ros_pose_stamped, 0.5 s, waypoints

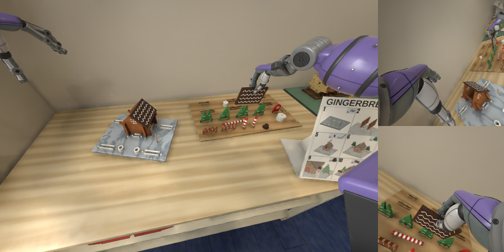R 519 -512 202, 14 5 -99, 96 -27 12, 3, tips 15 38 124, 23 56 125, 6 56 125, -10 43 56. L 650 151 374, 17 -20 -97, -63 74 -26, 96, tips 15 12 123, 21 -106 124, 4 -106 125, -13 -107 122. Base. Camera 161 -34 512, 64 -30 -71, -43 -91 0
right_pose: {position: {x: 0.5185, y: -0.5117, z: 0.2023}, orientation: {x: 0.793, y: 0.605, z: 0.069, w: 0.022}}
right_gripper: {position: 0.0029}
right_thumb: {thumb_x: 0.0147, thumb_y: 0.0383, thumb_z: 0.1242}
right_index: {index_x: 0.0229, index_y: 0.0560, index_z: 0.1254}
right_middle: {middle_x: 0.0057, middle_y: 0.0564, middle_z: 0.1249}
right_ring: {ring_x: -0.0101, ring_y: 0.0433, ring_z: 0.0556}
left_pose: {position: {x: 0.6502, y: 0.1507, z: 0.3743}, orientation: {x: -0.342, y: 0.930, z: -0.123, w: 0.044}}
left_gripper: {position: 0.0960}
left_thumb: {thumb_x: 0.0151, thumb_y: 0.0120, thumb_z: 0.1231}
left_index: {index_x: 0.0211, index_y: -0.1057, index_z: 0.1242}
left_middle: {middle_x: 0.0040, middle_y: -0.1062, middle_z: 0.1253}
left_ring: {ring_x: -0.0125, ring_y: -0.1068, ring_z: 0.1216}
base: {forward: 0.0000, left: 0.0000, turn_left: 0.000}

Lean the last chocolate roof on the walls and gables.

right_pose: {position: {x: 0.5886, y: -0.3282, z: 0.2267}, orientation: {x: 0.637, y: 0.760, z: 0.125, w: 0.037}}
right_gripper: {position: 0.0000}
right_thumb: {thumb_x: 0.0162, thumb_y: 0.0537, thumb_z: 0.1189}
right_index: {index_x: 0.0213, index_y: 0.0466, index_z: 0.1217}
right_middle: {middle_x: 0.0054, middle_y: 0.0494, middle_z: 0.1213}
right_ring: {ring_x: -0.0100, ring_y: 0.0433, ring_z: 0.0555}
left_pose: {position: {x: 0.6503, y: 0.1508, z: 0.3741}, orientation: {x: -0.342, y: 0.930, z: -0.124, w: 0.044}}
base: {forward: -0.0002, left: -0.0002, turn_left: 0.000}
